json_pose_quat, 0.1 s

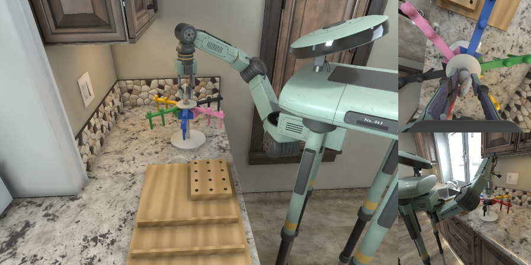R 643 59 242, 4 3 -100, 60 80 5, 28. Base. Camera 27 841 654, 49 -70 -52, -83 -56 -2
{"arm": {"position": [0.643, 0.059, 0.242], "rotation": [0.012, 0.317, 0.948, 0.020], "gripper": 0.028}, "base": [0.000, 0.000, 0.000]}

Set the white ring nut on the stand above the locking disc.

{"arm": {"position": [0.643, 0.059, 0.240], "rotation": [0.009, 0.317, 0.948, 0.017], "gripper": 0.018}}
